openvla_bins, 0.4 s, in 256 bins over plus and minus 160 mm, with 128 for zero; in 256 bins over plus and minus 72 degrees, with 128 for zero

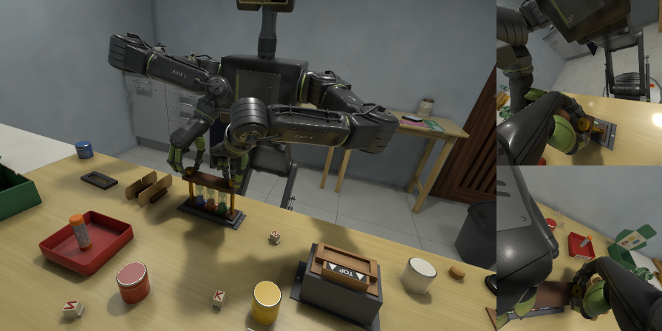R -162 7 662, -7 87 48, -77 26 -58, 26, tips 14 26 124, 25 67 125, 7 67 125, -10 42 56, -22 41 51. L -40 37 621, -7 87 48, 39 47 -79, 27, tips 15 -24 124, 24 -67 126, 6 -64 126, -9 -42 56, -22 -41 52. Base. Camera 466, 7 -88 -48

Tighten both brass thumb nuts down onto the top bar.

129 127 129 134 59 90 71 128 128 128 128 128 128 128 128 128 128 128 128 128 128 128 129 128 128 133 60 90 81 128 125 128 128 128 128 128 126 128 127 128 133 129 130 131 128 128 128
